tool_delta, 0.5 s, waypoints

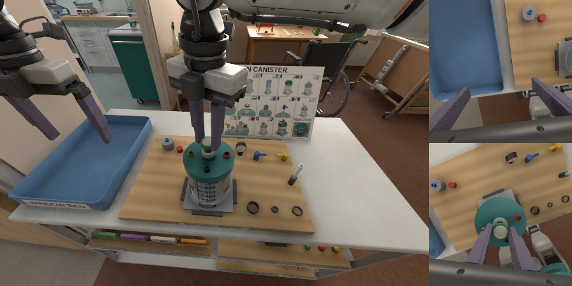R -15 255 265, 0 100 0, 83 0 -56, 34. L -325 261 289, 0 100 0, 100 0 -7, 128. Base. Head 3 45. Camera 505, 0 71 71, 100 0 0

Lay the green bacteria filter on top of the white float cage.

R503501522500500499496 L500500501 B500500500 E499500
